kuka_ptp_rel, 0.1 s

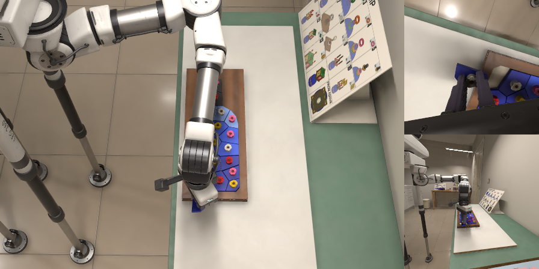R joints -24 96 100 116 89 79 53, 610 -236 81, 0 0 -100, -58 81 0, 16. Torso joints 625. Base. Camera 680 -727 1246, -6 50 -86, 99 11 0

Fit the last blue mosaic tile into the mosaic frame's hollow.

PTP_REL {A1 -1.19, A2 0.08, A3 0.01, A4 0.78, A5 0.19, A6 -0.26, A7 9.91}
GRIP(0.2)
